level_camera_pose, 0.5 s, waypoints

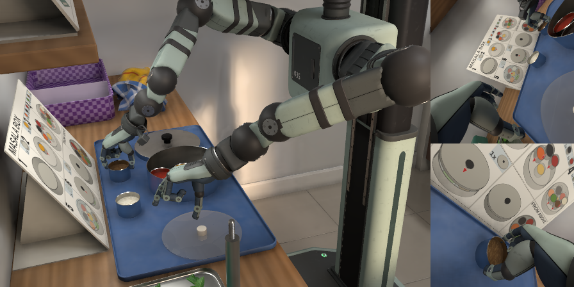R -275 615 1132, 1 99 11, -100 0 8, 34, tips 12 7 105, 13 72 105, 5 37 59, -8 34 52. L -98 539 813, -31 94 -13, 94 29 -17, 48, tips 13 2 105, 13 -80 106, 5 -37 62, -8 -34 55. Base. Camera 655, -2 44 90, 100 4 0
R431654533501599511400500508034t500500500i500500500m500500500r500500500 L475635453469594487594529483048t500500500i500500500m500500500r500500500 B500500500

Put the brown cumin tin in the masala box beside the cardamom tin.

R434639533501599510400500507020t501510499i501490500m500500496r500501497 L475635453469594487594529483047m500500499r500501499 B500499500
